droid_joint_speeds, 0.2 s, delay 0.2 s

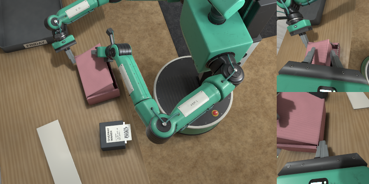R joints 81 25 -70 56 -58 86 -76, 730 -98 72, -21 73 -65, 96 28 0, 0. L joints 101 26 -90 109 -107 54 -3, 593 -69 143, 44 -55 -71, -87 -7 -49, 51. Torso joints 457. Base. Camera 589 653 1310, -10 -37 -92, -97 26 0

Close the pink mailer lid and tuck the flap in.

[0.00, 0.00, 0.00, 0.00, 0.00, 0.00, 0.00, 1.00, -0.05, 0.00, -0.04, 0.09, -0.23, 0.02, 0.14, 0.54, 0.000, 0.000, 0.000, 0.00]
